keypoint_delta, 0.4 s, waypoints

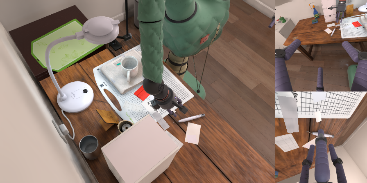R 182 872 455, 48 88 5, 16 -15 98, 46. L 622 649 696, -60 36 -71, -80 -19 58, 102. Camera 960, 1 85 53, 100 -1 0

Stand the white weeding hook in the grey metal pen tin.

R523524459515497529513480525 L500500500500500501500500501
